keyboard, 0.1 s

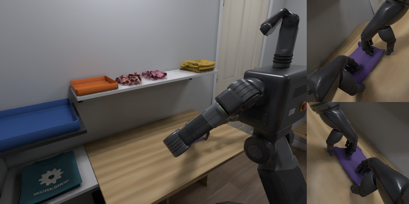R 319 695 1078, -14 99 2, -81 -12 58, 43, tips 15 17 125, 21 76 125, 4 75 125, -12 76 122, -28 78 109. L 220 695 1031, 6 99 12, 7 11 -99, 45, tips 14 -16 124, 21 -76 125, 4 -76 125, -13 -76 122, -27 -78 109. Base. Camera 1493, -2 35 94, 100 5 0

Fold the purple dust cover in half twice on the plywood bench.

R> a1 w1 j1 x13 thumb 0 5 -1 index 0 -2 0 L> x13 thumb 0 -5 -1 index 0 3 0 middle 0 2 0
